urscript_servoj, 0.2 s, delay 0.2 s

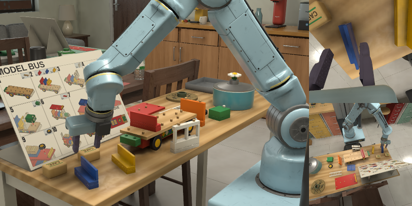R joints -42 30 7 107 -48 49 -97, 450 333 92, 32 -13 -94, -37 -93 0, 46. Torso joints 433. Camera -273 1010 485, 59 -76 -28, -79 -62 0
servoj([-0.7325, 0.5162, 0.1306, 1.8621, -0.8344, 0.8568, -1.6974])
rq_move(91)
set_torso([0.433])

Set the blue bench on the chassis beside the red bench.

servoj([-0.7365, 0.5360, 0.1258, 1.8697, -0.8448, 0.8244, -1.6725])
